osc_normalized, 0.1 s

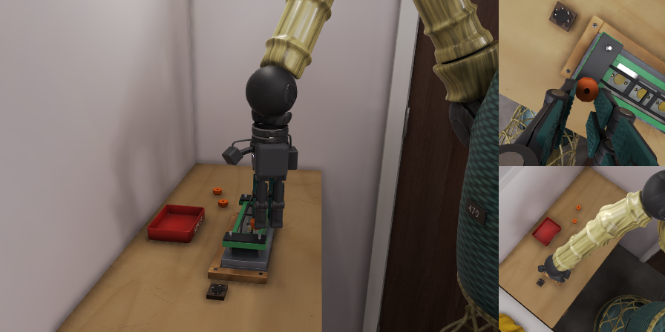R 557 -70 1005, 1 0 -100, 5 -100 0, 23. Camera 631 663 1364, -5 -94 -34, -100 5 1

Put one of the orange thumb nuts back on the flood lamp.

[-0.005, 0.001, -0.011, 0.000, 0.000, 0.000, 0.69]
